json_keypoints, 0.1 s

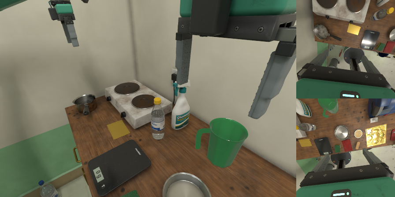R 641 -243 436, 0 0 -100, 0 -100 0, 110. L 548 323 457, 0 0 -100, 0 -100 0, 110. Camera 461 -348 535, 46 73 -51, 83 -56 -5
{"right": {"points": [641.0, -242.8, 556.4, 640.8, -177.9, 436.4, 640.8, -307.9, 436.4]}, "left": {"points": [547.9, 323.5, 576.6, 547.8, 258.4, 456.6, 547.7, 388.4, 456.5]}}

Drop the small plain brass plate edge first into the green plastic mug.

{"right": {"points": [641.3, -242.8, 556.6, 641.1, -177.8, 436.6, 641.2, -307.8, 436.6]}, "left": {"points": [548.4, 323.6, 576.6, 548.3, 263.5, 456.7, 548.1, 383.5, 456.6]}}
